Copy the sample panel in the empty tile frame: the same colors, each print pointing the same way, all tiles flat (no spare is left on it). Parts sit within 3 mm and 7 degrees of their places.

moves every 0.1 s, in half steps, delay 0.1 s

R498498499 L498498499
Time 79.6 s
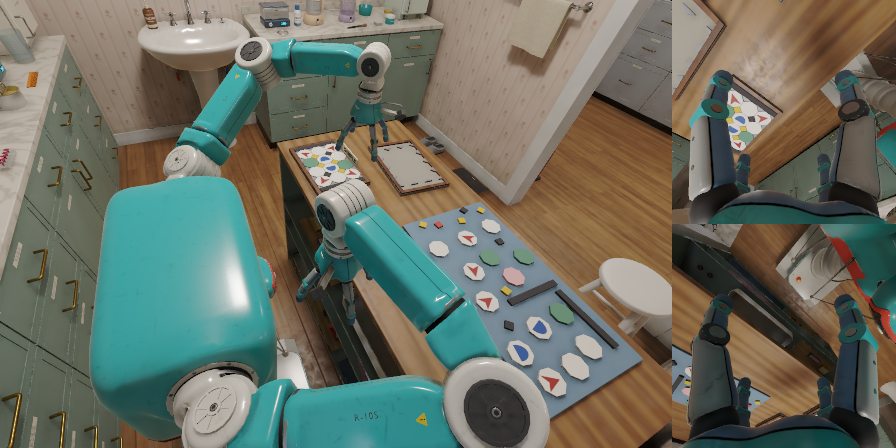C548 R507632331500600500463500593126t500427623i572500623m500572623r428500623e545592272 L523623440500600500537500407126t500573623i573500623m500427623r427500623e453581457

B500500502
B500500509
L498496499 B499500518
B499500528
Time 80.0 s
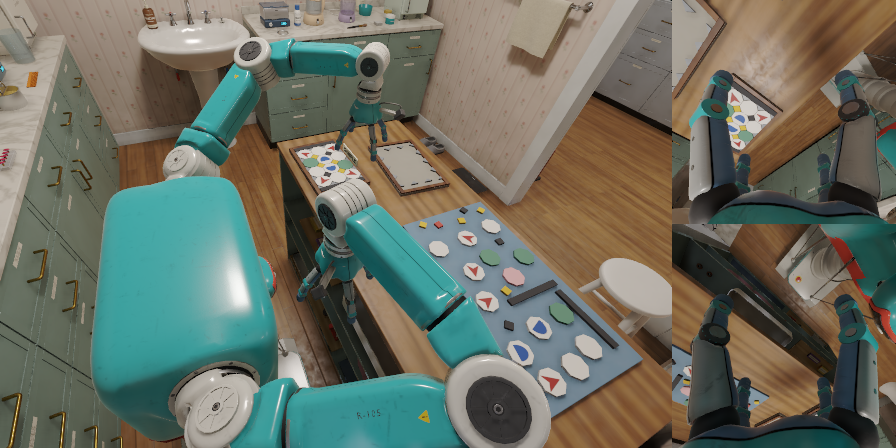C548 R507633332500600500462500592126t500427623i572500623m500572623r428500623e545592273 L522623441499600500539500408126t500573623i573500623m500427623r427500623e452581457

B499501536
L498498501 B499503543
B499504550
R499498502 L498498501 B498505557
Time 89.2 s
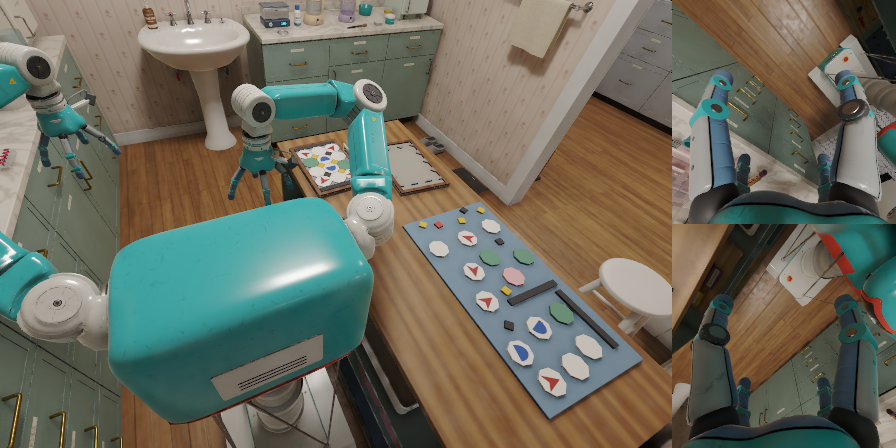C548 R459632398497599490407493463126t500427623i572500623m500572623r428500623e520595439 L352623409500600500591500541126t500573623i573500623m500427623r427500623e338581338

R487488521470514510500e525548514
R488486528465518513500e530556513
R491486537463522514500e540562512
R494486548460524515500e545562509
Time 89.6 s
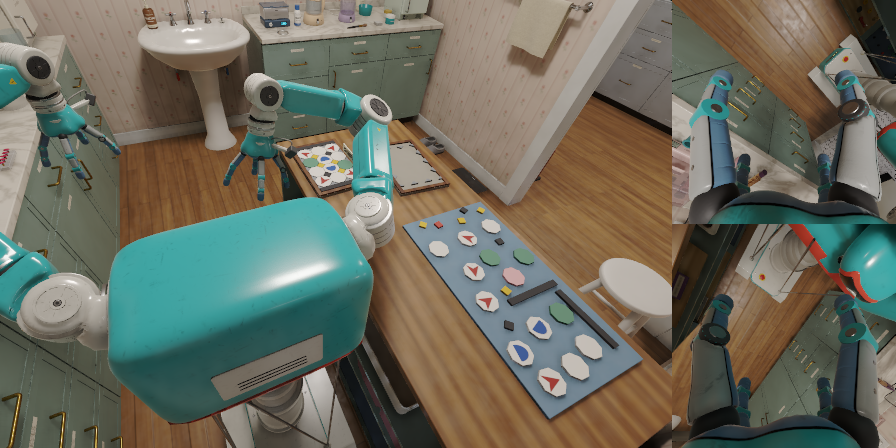C548 R456629403485593468405478478126t500427623i572500623m500572623r428500623e525605442 L351623409500600500591500541126t500573623i573500623m500427623r427500623e337581338

R498488558459526517500e547566503
R502490570457530519500e552570499
R512492581457534519500e554572493
R523498590456536521500e560574486
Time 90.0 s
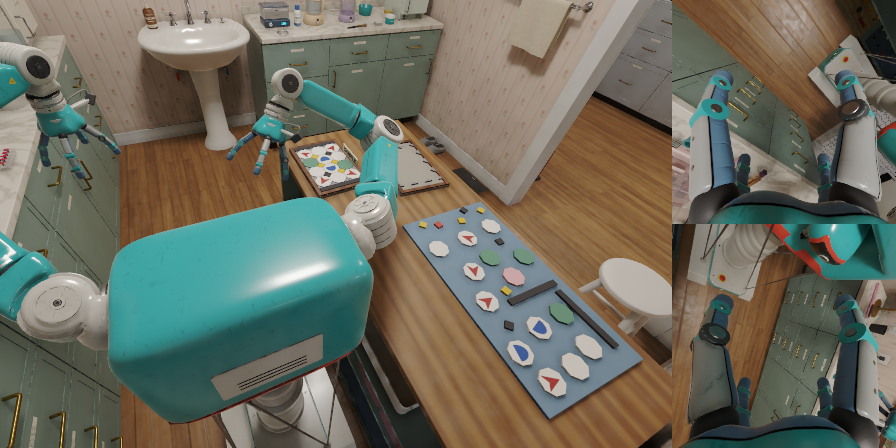C548 R456627417464576446408463509126t500427623i572500623m500572623r428500623e536620443 L352623409500600500591500541126t500573623i573500623m500427623r427500623e338581338

R533506599456538521500e562568481
R546514605458540521500e566564474
R560518609461544520500e568558468
R572526609463546518500e568554462
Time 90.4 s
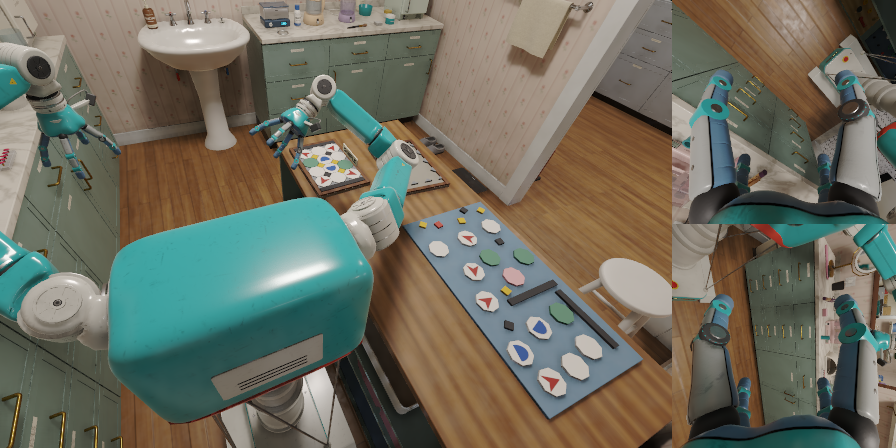C548 R464628440436549440423458548126t500427623i572500623m500572623r428500623e550635439 L352623409500600500591500541126t500573623i573500623m500427623r427500623e337581338

R583532606468546518500e564548458
R595536601470546516500e564542454
R606540594473546513500
R613542583478546512500
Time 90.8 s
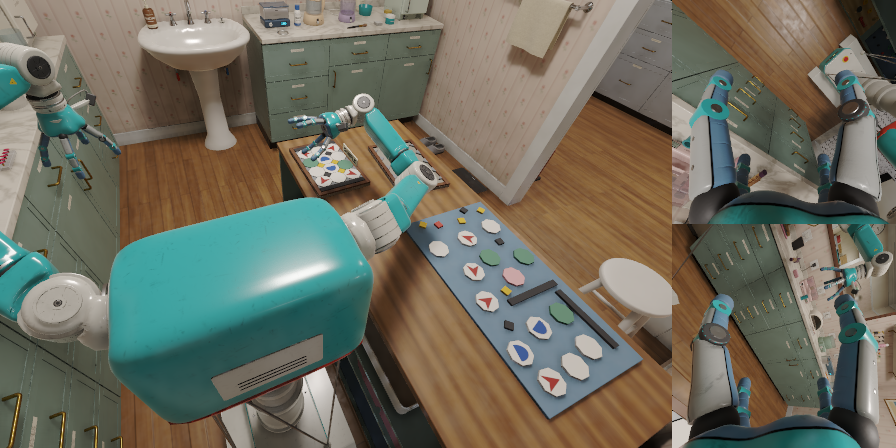C548 R483636463413526458451465580126t500427623i572500623m500572623r428500623e564646430 L352623409500600500591500541126t500573623i573500623m500427623r427500623e338581338

R616540572480544511500
R615538561483542508500
R612536552486540506500
R607532540488536505500
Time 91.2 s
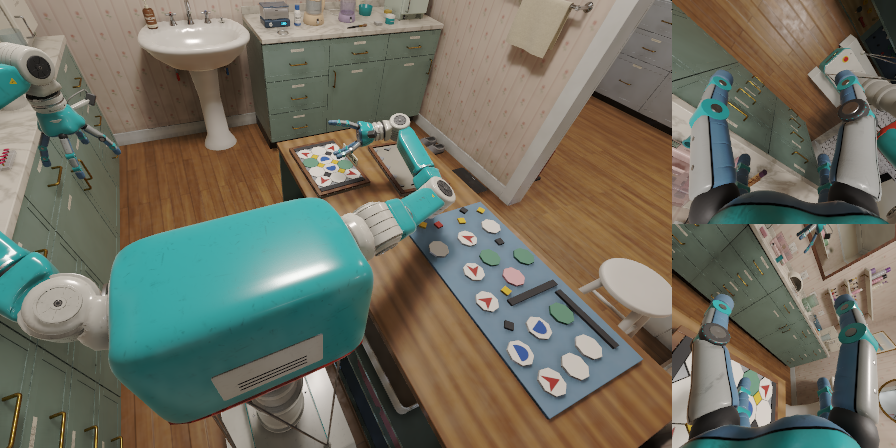C548 R509645479402515487483475595126t500427623i572500623m500572623r428500623e577650419 L352623409500600500591500541126t500573623i573500623m500427623r427500623e338581338

R599526531491532503500e534500464
R589520524493528502500e530494469
R577516516496522501500e524494474
R564512510496518499500
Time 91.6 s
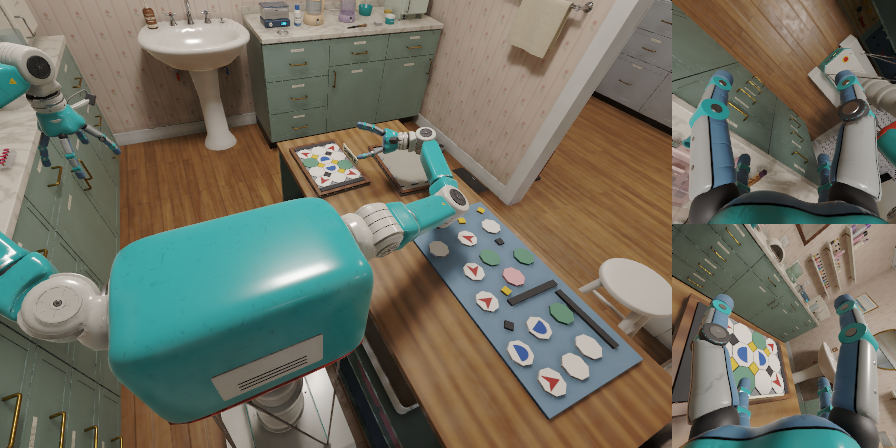C548 R530650487401512509506482598126t500427623i572500623m500572623r428500623e584651410 L352623409500600500591500541126t500573623i573500623m500427623r427500623e338581338

R548506508498514501500
R530504505498510501500
R515502500
hold
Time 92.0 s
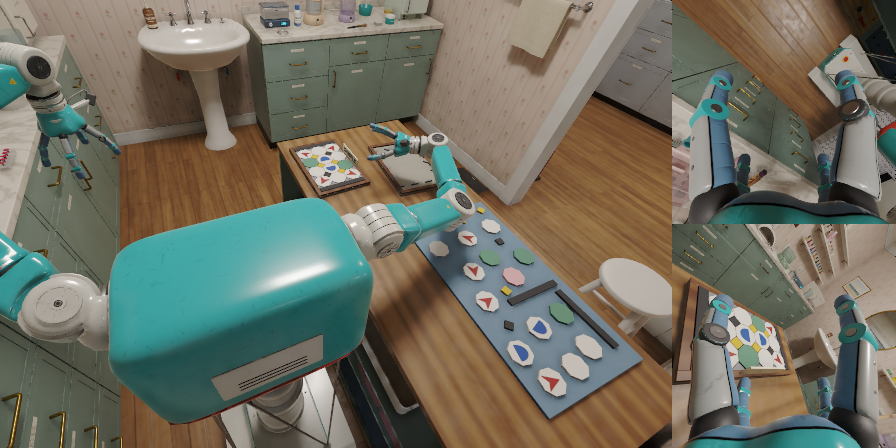C548 R539652488402512518516484597126t500427623i572500623m500572623r428500623e587650407 L352623409500600500591500541126t500573623i573500623m500427623r427500623e338581338

hold
hold
hold
hold
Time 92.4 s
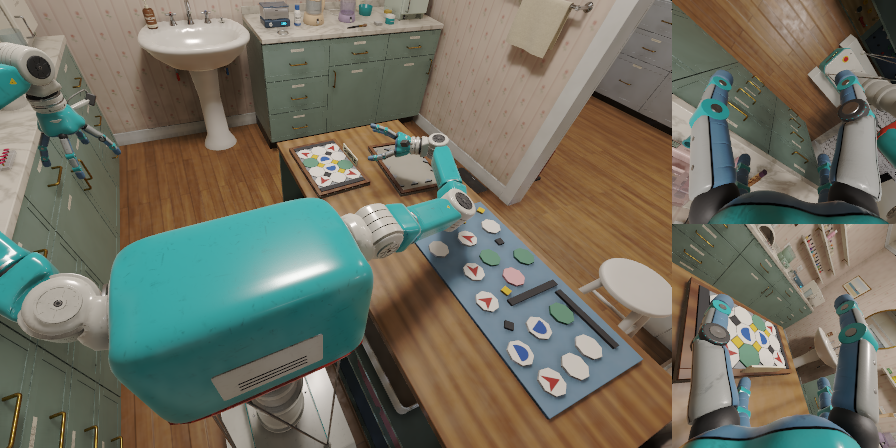C548 R539652488402512518516484597126t500427623i572500623m500572623r428500623e587650406 L352623409500600500591500541126t500573623i573500623m500427623r427500623e338581338

R501494498
hold
hold
hold
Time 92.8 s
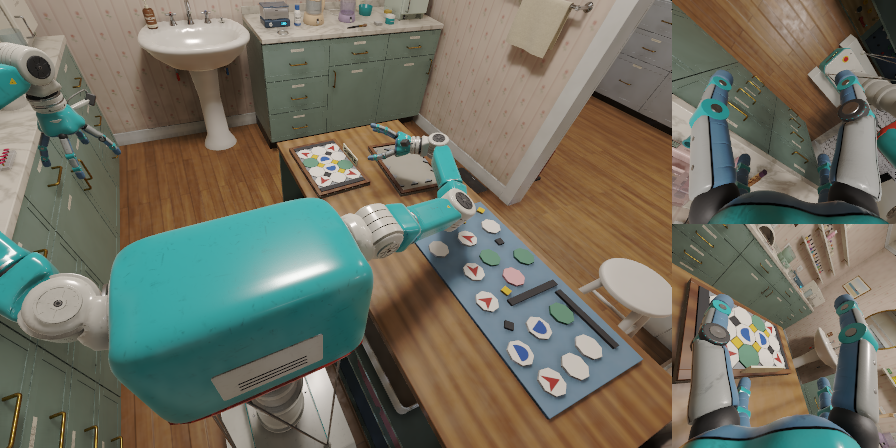C548 R539652488402512518516484597126t500427623i572500623m500572623r428500623e587650406 L352623409500600500591500541126t500573623i573500623m500427623r427500623e338581338

hold
R501498504502504499500
R500498515502508499500
R501496525504514499500
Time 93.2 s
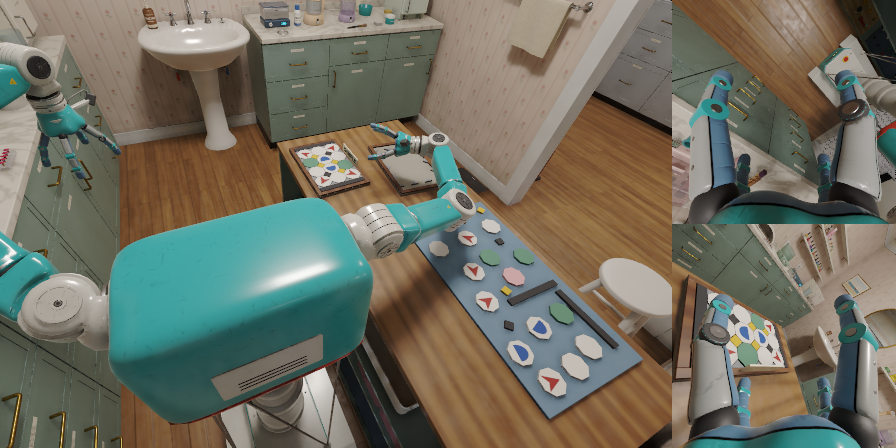C548 R539652489403512520518483597126t500427623i572500623m500572623r428500623e587650406 L352623409500600500591500541126t500573623i573500623m500427623r427500623e338581338

R503494538507520498500
R506494550509526498500e487514509
R509492561513532500500e483522509
R515490569515536498500e484518512
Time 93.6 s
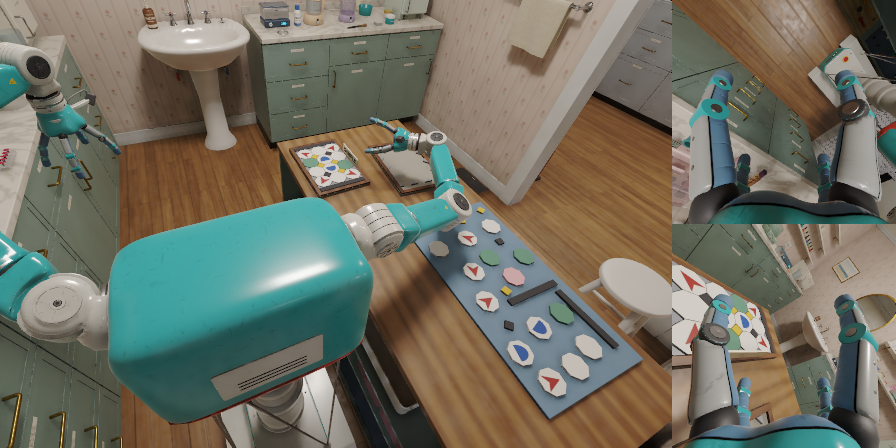C548 R540651499408512536533477592126t500427623i572500623m500572623r428500623e586652408 L352623409500600500591500541126t500573623i573500623m500427623r427500623e338581338

R524484576515542498500e482518511
R533476580519548499500e480518513
R540472583520552502500e477520514
R551466582522556502500e473522515
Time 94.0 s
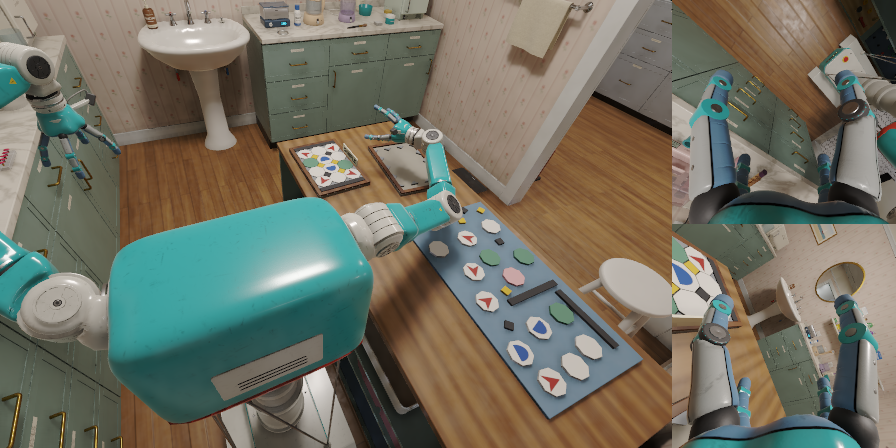C548 R547648517425505565560466572126t500427623i572500623m500572623r428500623e582656411 L352623409500600500591500541126t500573623i573500623m500427623r427500623e338581338

R561460576524560503500e470524516
R571452569527562506500e468522518
R579450557529564507500e465522519
R586446542529566508500e463520518
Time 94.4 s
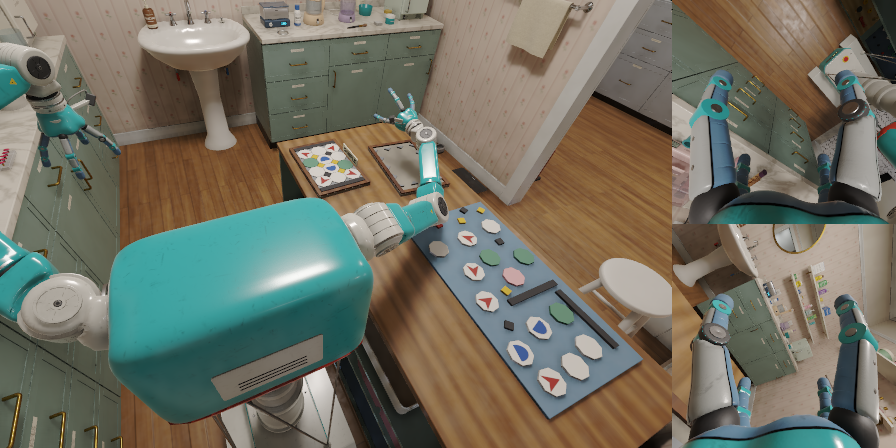C548 R562639534461488591585459532126t500427623i572500623m500572623r428500623e575660415 L352623409500600500591500541126t500573623i573500623m500427623r427500623e338581338

R586444525531566509500e459518519
R588446507531568509500e458520521
R584450491531568509500e456516521
R576450475533564510500e455514520
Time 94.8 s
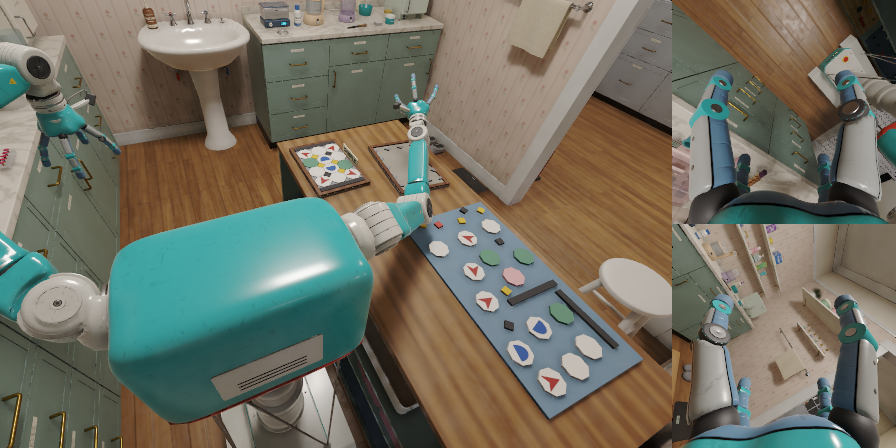C548 R582627539510466593590463477126t500427623i572500623m500572623r428500623e566664419 L352623409500600500591500541126t500573623i573500623m500427623r427500623e338581338

R572458461531562513500e452512521
R568474453533558524500e447506524
R567504455531552544500e437500531
R557540461530544561500e427492535
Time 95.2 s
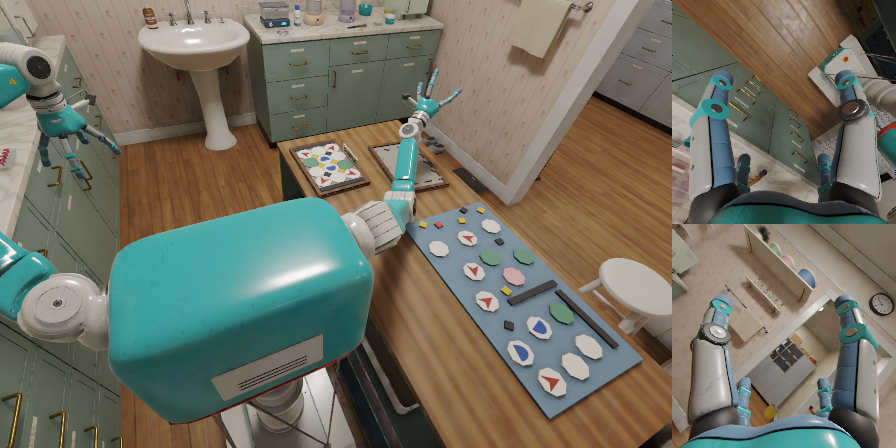C548 R599620530554452569573487433126t500427623i572500623m500572623r428500623e556666424 L352623409500600500591500541126t500573623i573500623m500427623r427500623e338581338

R539570468526540568500
R514584473522536567500
R492590477515530563500
R474584482509526555500
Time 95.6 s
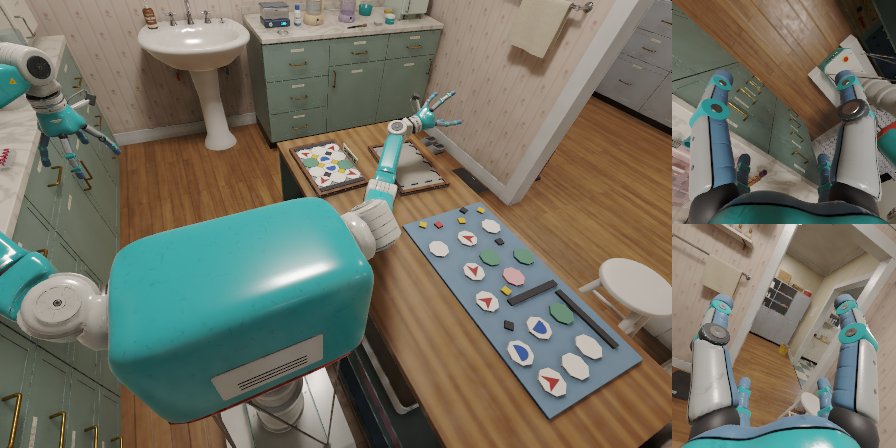C548 R606637523588477541547531417126t500427623i572500623m500572623r428500623e541663431 L352623409500600500591500541126t500573623i573500623m500427623r427500623e338581338

R463574485505524545500
R460562486503520538500
R462550489502514530500
R467536490500510523500
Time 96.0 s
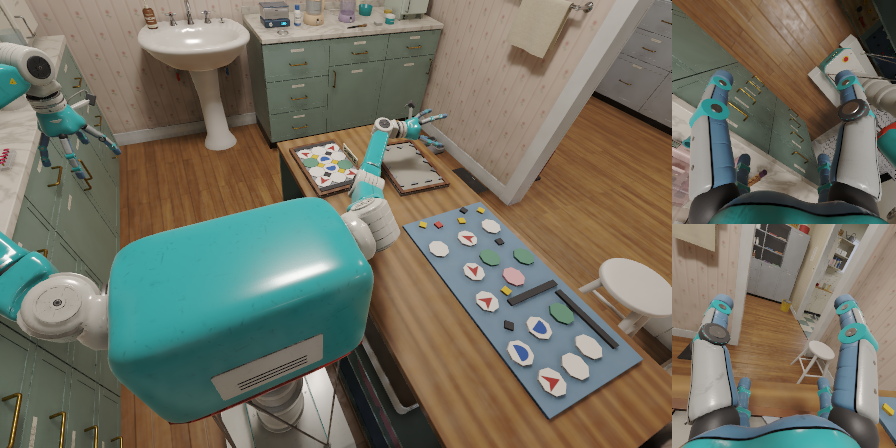C548 R598654519596507526520545413126t500427623i572500623m500572623r428500623e530659435 L352623409500600500591500541126t500573623i573500623m500427623r427500623e338581338

R477522493500508515500
R487508496500504508500
hold
R501498498
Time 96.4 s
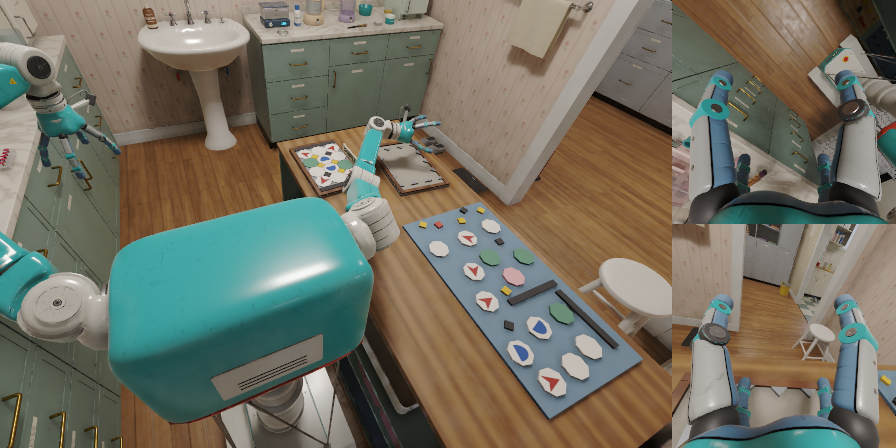C548 R594659518596516521512546412126t500427623i572500623m500572623r428500623e526657436 L352623409500600500591500541126t500573623i573500623m500427623r427500623e338581338

hold
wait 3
R506494495503502503500
R522484483507510510500
R542472464515522521500e502472513
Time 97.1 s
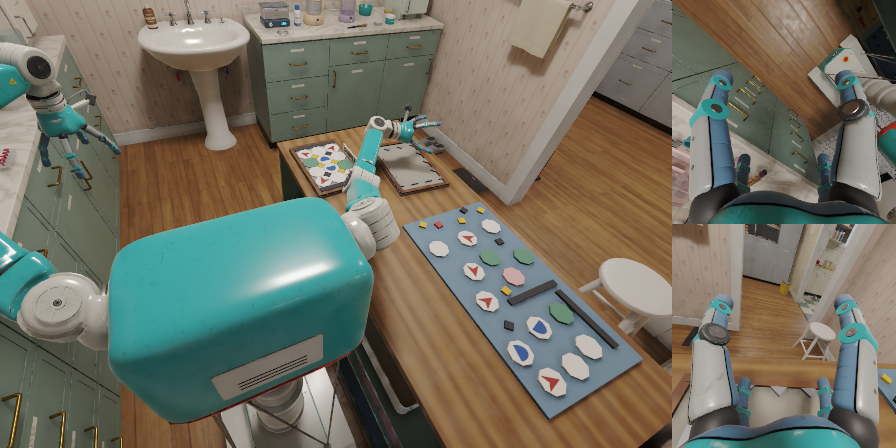C548 R595659518596518520509548413126t500427623i572500623m500572623r428500623e526657436 L352623409500600500591500541126t500573623i573500623m500427623r427500623e337581338

R558466444521536533500e507454519
R565468427526546547500e517438520
R560478416531550559500e523430521
R547490412532552570500e527424516
